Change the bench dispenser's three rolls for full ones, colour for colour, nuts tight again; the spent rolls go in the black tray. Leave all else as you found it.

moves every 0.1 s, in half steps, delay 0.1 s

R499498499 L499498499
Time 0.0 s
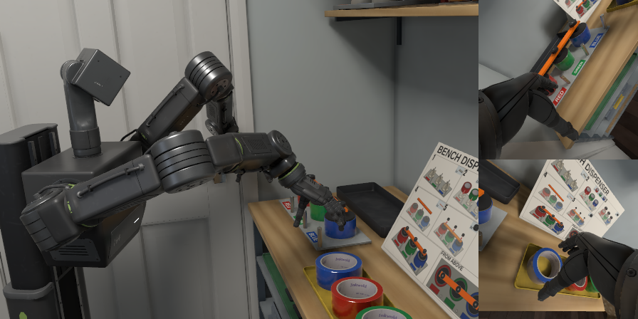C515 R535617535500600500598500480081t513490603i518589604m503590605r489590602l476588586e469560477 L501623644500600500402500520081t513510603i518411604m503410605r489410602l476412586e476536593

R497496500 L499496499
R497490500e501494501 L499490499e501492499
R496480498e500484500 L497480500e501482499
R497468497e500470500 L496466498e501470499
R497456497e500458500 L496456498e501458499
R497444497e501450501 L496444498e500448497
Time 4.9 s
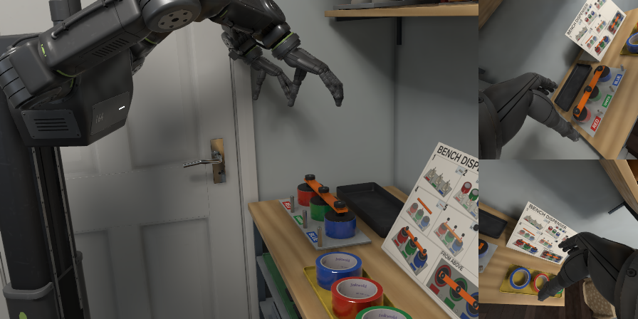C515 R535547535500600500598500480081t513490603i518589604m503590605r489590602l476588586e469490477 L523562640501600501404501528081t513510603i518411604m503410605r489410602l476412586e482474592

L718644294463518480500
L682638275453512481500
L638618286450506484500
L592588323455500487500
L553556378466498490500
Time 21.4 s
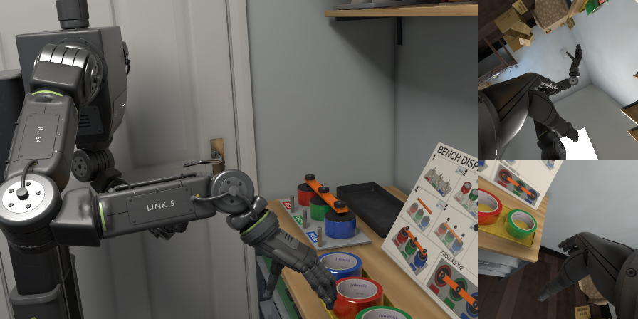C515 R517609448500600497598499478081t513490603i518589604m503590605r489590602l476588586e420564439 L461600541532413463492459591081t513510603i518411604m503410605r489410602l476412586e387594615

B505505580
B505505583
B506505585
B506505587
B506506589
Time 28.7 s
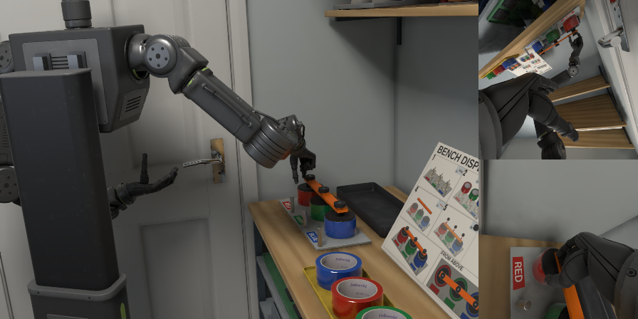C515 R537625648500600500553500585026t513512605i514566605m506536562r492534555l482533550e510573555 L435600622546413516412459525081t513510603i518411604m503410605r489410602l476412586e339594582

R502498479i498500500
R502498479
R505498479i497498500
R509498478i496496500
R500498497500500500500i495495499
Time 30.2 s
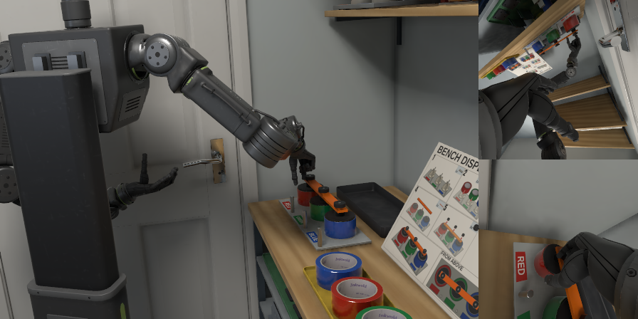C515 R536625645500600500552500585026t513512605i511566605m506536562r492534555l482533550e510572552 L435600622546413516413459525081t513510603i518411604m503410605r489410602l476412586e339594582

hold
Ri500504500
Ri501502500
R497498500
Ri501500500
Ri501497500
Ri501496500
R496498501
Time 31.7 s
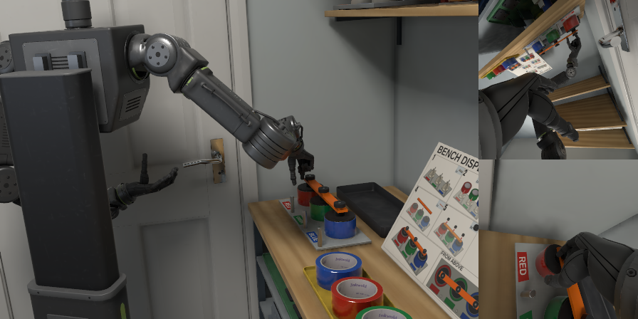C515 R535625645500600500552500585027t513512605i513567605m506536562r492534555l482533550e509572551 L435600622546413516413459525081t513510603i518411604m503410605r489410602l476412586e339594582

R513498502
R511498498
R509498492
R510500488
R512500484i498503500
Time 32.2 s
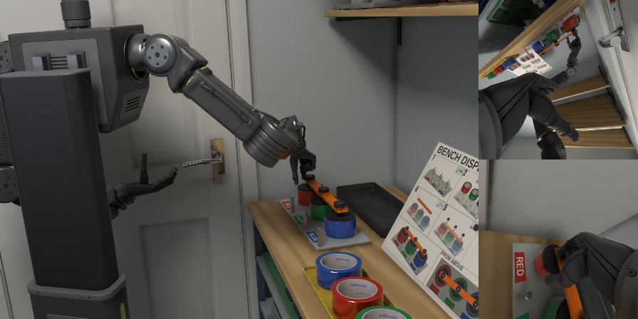C515 R537625645499600500552500585026t513512605i514564605m506536562r492534555l482533550e510571552 L434600622546412516412459525081t513510603i518411604m503410605r489410602l476412586e339594582

R513500482
R513500485i497505500
R517500489i497507500
R519500494i497508500
R519500497i497509500
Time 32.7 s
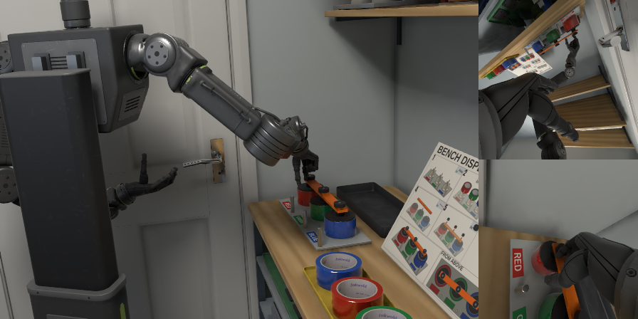C515 R539625642500600500552500585024t513512605i513562605m506536562r492534555l482533550e511570550 L434599622546412516412459525081t513510603i518411604m503410605r489410602l476412586e339594582

R518500499i497510500
R518500502i498511500
R517500506i498512500
R515500511i499513500
R512500513i499514500
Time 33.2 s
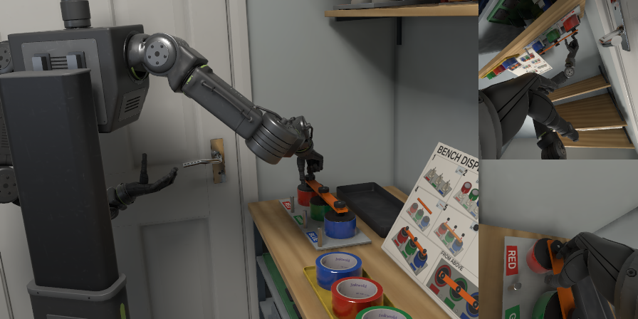C515 R542625641500600500552500585024t513512605i512562605m506536562r492534555l482533550e512569550 L435599622546412516413459525081t513510603i518411604m503410605r489410602l476412586e339594582

R512500516i499515499
R509500519i500515499
R505500520
R501500518
R498498518i502501500
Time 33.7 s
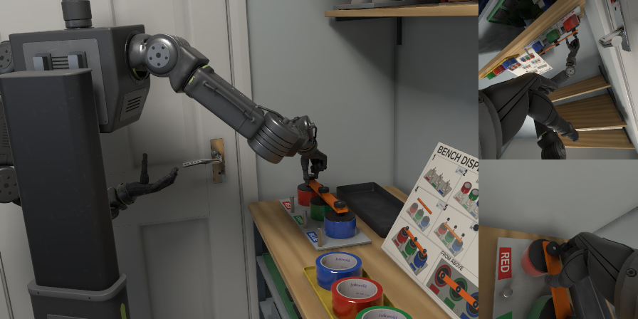C515 R545625644500600500553500585031t513512605i510575604m506536562r492534555l482533550e512569553 L435600622546413516413459525081t513510603i518411604m503410605r489410602l476412586e339594582

R498496515i502495501
R497496514i501491501
R495498513i501491501
R491498514i500492500
R488498514i501492500
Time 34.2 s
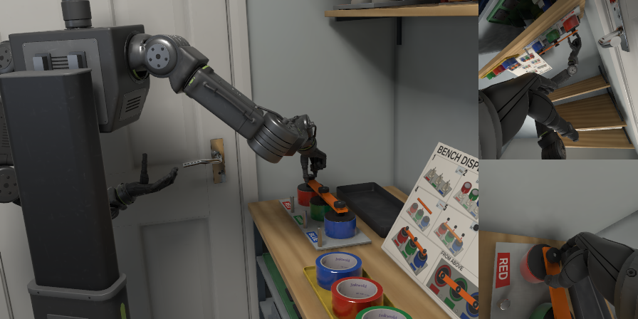C515 R545625647500600500553500585030t513512605i512572605m506536562r492534555l482533550e512570556 L435600622546413516413459525081t513510603i518411604m503410605r489410602l476412586e339594582

R485498514i501493500
R483498511i502493500
R483498508i502493500
R480498505i502493500
R480498505i502492500
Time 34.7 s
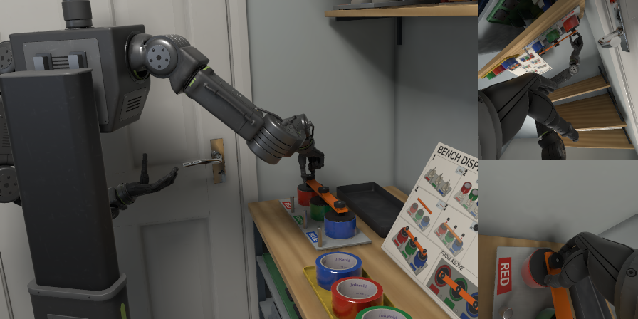C515 R543625650500600500553500585028t513512605i512569605m506536562r492534555l482533550e512571558 L435600623546413516413459525081t513510603i518411604m503410605r489410602l476412586e339594582

R479498501
R480498496
R481498491
R482498489i500494499
R482498489
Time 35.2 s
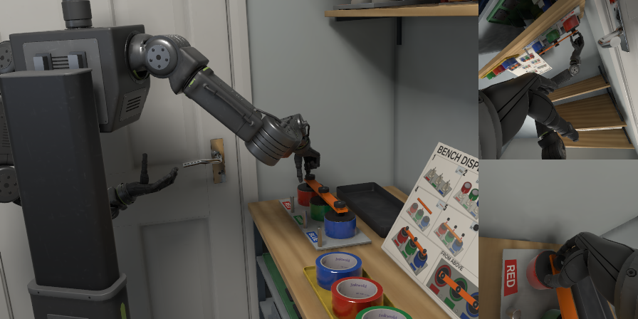C515 R540625650500600500552500585027t513512605i514567606m506536562r492534555l482533550e511572558 L435600623546413516413459525081t513510603i518411604m503410605r489410602l476412586e339594582

R485498487i499494499
R488498484
R489498483
R491498481
R492498480i499496500
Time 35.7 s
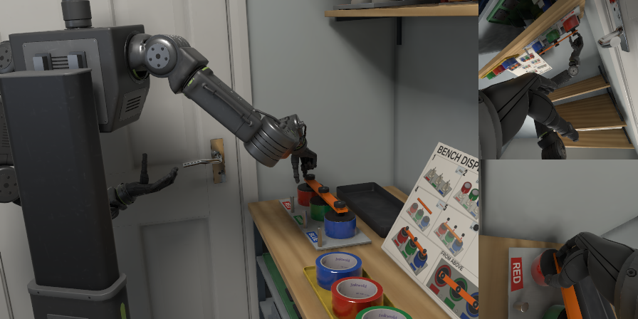C515 R538625649500600500552500585026t513512605i513565605m506536562r492534555l482533550e510572555 L435600623546413516413459525081t513510603i518411604m503410605r489410602l476412586e339594582

R497498479i499497500
R501498480i499499500
R504500480i498500500
R506500480i498501500
R508500482i498503500
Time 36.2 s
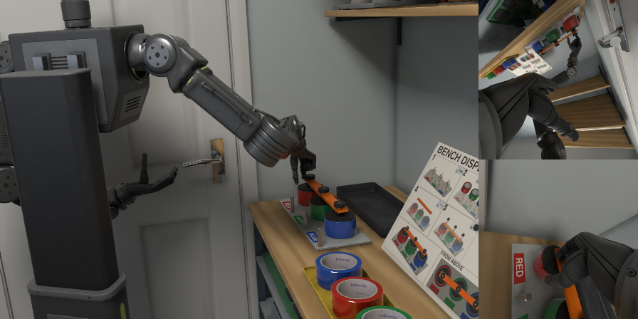C515 R537625645500600500552500585024t513512605i513562605m506536562r492534555l482533550e510571552 L435600623546412516412459525081t513510603i518411604m503410605r489410602l476412586e339594582

R511498485i498504500
R513498488i498505500
R516498491i498507500
R517500492i498508500
R517500492i498509500
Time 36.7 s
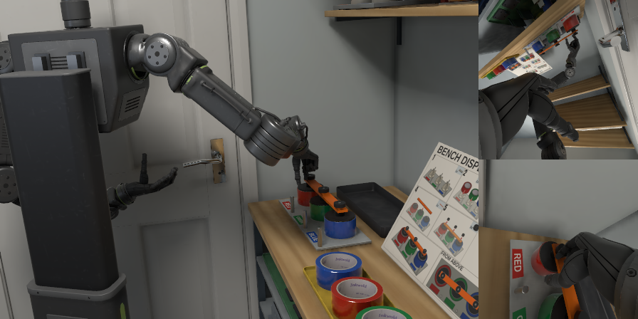C515 R539625643500600500552500585024t513512605i513561605m506536562r492534555l482533550e511570550 L434600622546412516412459525081t513510603i518411604m503410605r489410602l476412586e339594582

R519500494i498511500
R518500499i498512500
R518500505i499513500
R517500509i499513500
R514500512i500514500
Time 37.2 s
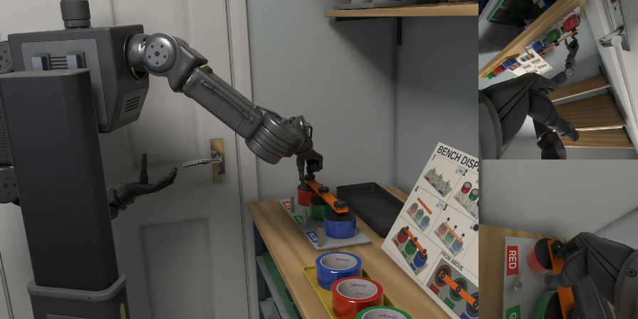C515 R542625641500600500552500585024t513512605i512562605m506536562r492534555l482533550e512569550 L435599622546412516412459525081t513510603i518411604m503410605r489410602l476412586e339594582

R514500515i500515500
R511500517i500515500
R506500519i501513500
R502500520
R498498518i503503500
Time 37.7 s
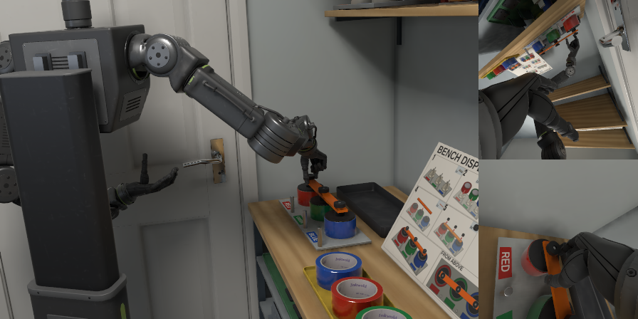C515 R545625643500600500553500585030t513512605i510574605m506536562r492534555l482533550e512569552 L435600622546413516413459525081t513510603i518411604m503410605r489410602l476412586e339594582

R498496515i503498500
R497496514i501492500
R497498514i500490500
R494498514i500490500
R489498515i500491500
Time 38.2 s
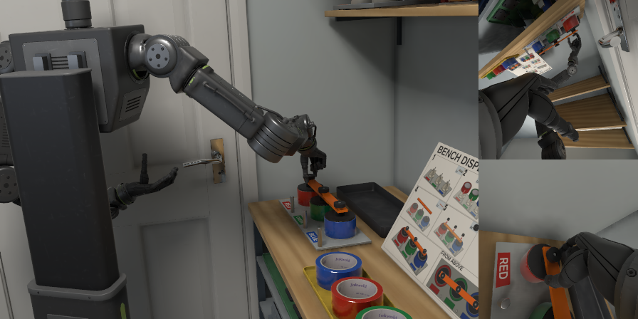C515 R545625647500600500553500585030t513512605i513573605m506536562r492534555l482533550e512570556 L435600622546413516413459525081t513510603i518411604m503410605r489410602l476412586e339594582

R485496514i501492500
R483496511i501493500
R481496509i501493500
R481498506i502492500
R480498505
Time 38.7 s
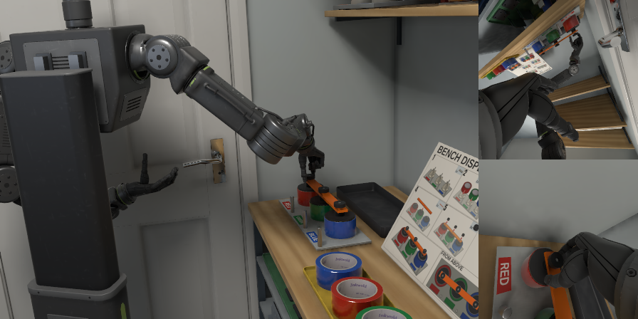C515 R544625650500600500553500585028t513512605i512569605m506536562r492534555l482533550e512571558 L435600623546413516413459525081t513510603i518411604m503410605r489410602l476412586e339594582

R479498501i502492500
R480498496i501492500
R480498494
R482498492
R482498489
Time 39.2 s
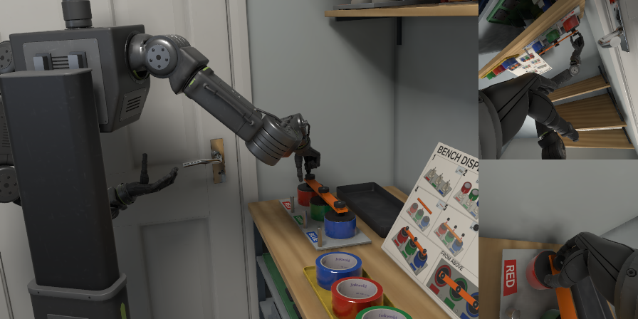C515 R541625650500600500552500585027t513512605i513567606m506536562r492534555l482533550e511572558 L435600623546413516413459525081t513510603i518411604m503410605r489410602l476412586e339594582

R485498487
R487500482i500494499
R488498481
R489498483i499495499
R494498481
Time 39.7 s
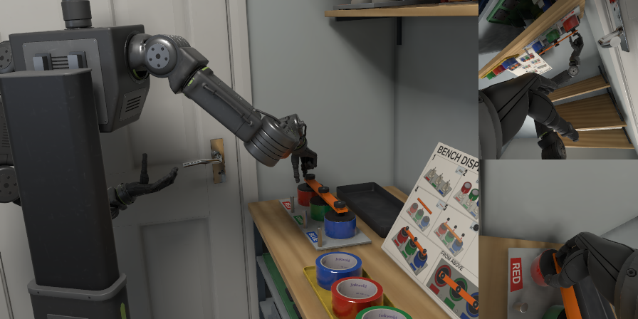C515 R538625649500600500552500585025t513512605i514564605m506536562r492534555l482533550e510572555 L435600623546413516413459525081t513510603i518411604m503410605r489410602l476412586e339594582

R497498481i499498500
R501498480i499499500
R502498479i499500500
R505500479i498501500
R506498480i498502500
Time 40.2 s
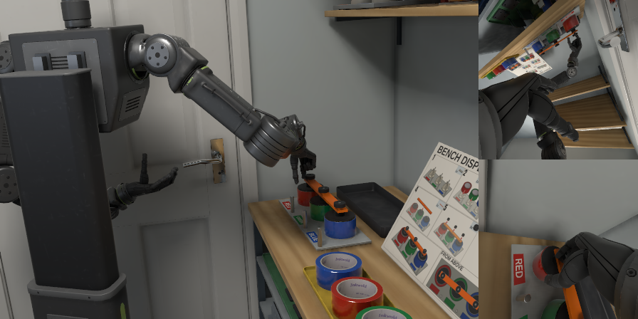C515 R537625646500600500552500585024t513512605i514562605m506536562r492534555l482533550e510571552 L435600623546412516412459525081t513510603i518411604m503410605r489410602l476412586e339594582

R509498483i498504500
R512498486i498505500
R515500489i498506500
R516500491i498507500
R516500491i498509500
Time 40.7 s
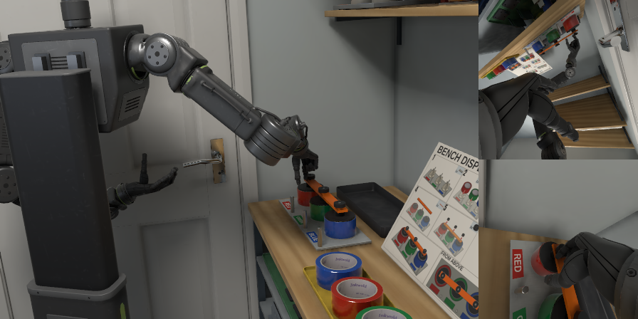C515 R538624643500600500552500585024t513512605i513561605m506536562r492534555l482533550e511570550 L435600622546412516412459525081t513510603i518411604m503410605r489410602l476412586e339594582

R517500495i498510500
R518500499i498511500
R520500504i498512500
R518500508i498513500
R517500509i499514500
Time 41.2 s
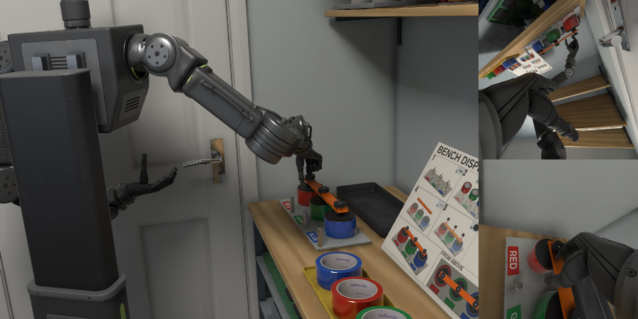C515 R541624641500600500552500585024t513512605i512561605m506536562r492534555l482533550e512569550 L435599622546412516412459525081t513510603i518411604m503410605r489410602l476412586e339594582

R514500512i499515500
R512500516i500516500
R506500519i500514499
R503500521i501509499
R501498518
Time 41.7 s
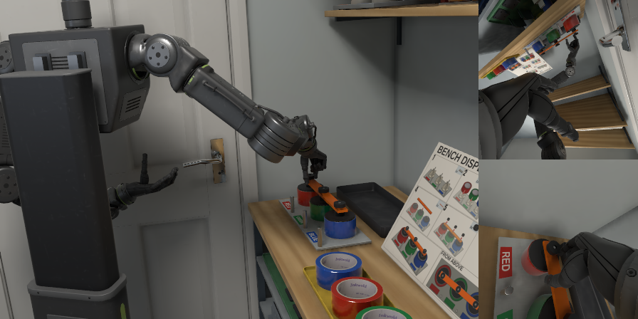C515 R545625643500600500553500585030t513512605i510573605m506536562r492534555l482533550e512569552 L435600622546413516413459525081t513510603i518411604m503410605r489410602l476412586e339594582

R499496517i503499500
R497496514i502495501
R497498514i501491501
R494498514i500491501
R492498515i500491501
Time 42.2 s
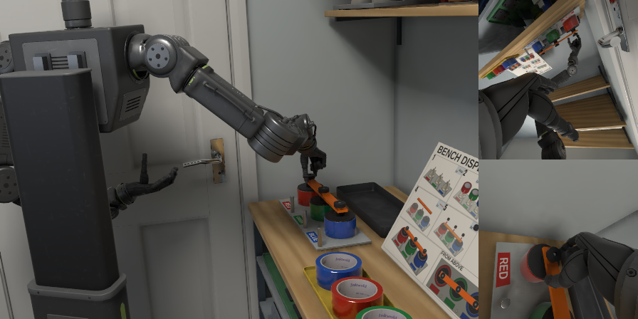C515 R545624647500600500553500585030t513512605i513574605m506536562r492534555l482533550e513570555 L435600622546413516413459525081t513510603i518411604m503410605r489410602l476412586e339594582

R488498514i501492500
R484498512i501493500
R481498509i502493500
R481498509
R480498505i502493500
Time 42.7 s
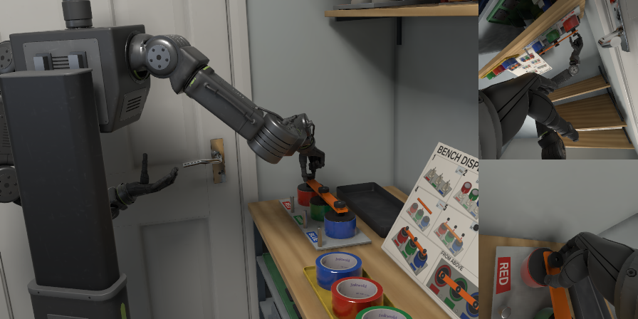C515 R544625649500600500553500585028t513512605i512569605m506536562r492534555l482533550e512571557 L435600623546413516413459525081t513510603i518411604m503410605r489410602l476412586e339594582

R480498502500500500500i502493499
R479498498i501493499
R479498495i501493499
R479498492
R482498489
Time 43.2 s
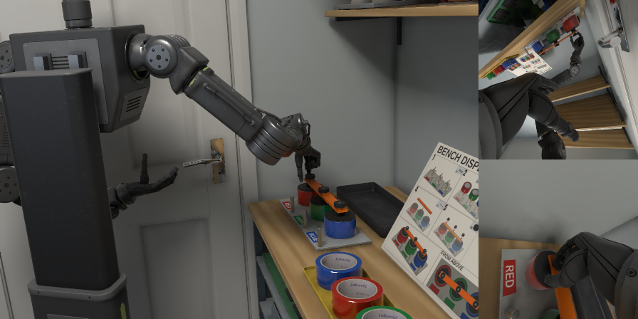C515 R541624650500600500553500585027t513512605i513567605m506536562r492534555l482533550e511572558 L435600623546413516413459525081t513510603i518411604m503410605r489410602l476412586e339594582

R485498487
R486498485i500494500
R487498482i499494500
R489498483
R494498481
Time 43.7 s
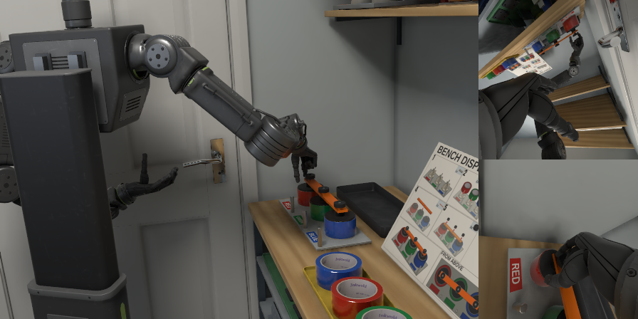C515 R538624649500600500552500585026t513512605i514565606m506536562r492534555l482533550e510572556 L435600623546413516413459525081t513510603i518411604m503410605r489410602l476412586e339594582

R497498481i499497499
R498498480
R501498480i498500499
R502498479i498501500
R506498480i498502500e506488486
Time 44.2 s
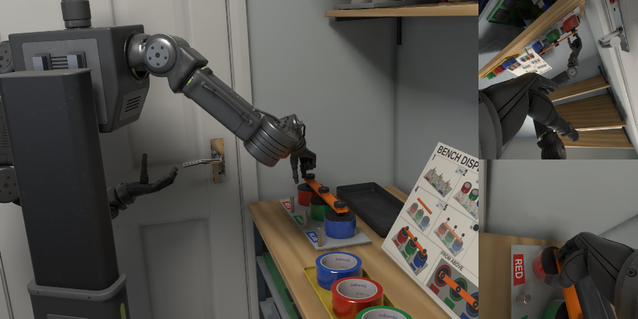C515 R537624646500600500552500585024t513512605i514562605m506536562r492534555l482533550e510571553 L435600623546413516412459525081t513510603i518411604m503410605r489410602l476412586e339594582

R511498482i498504500e508486488
R513500485i498505500
R515500486i498506500
R515500489i498508501
R516500491i498509501
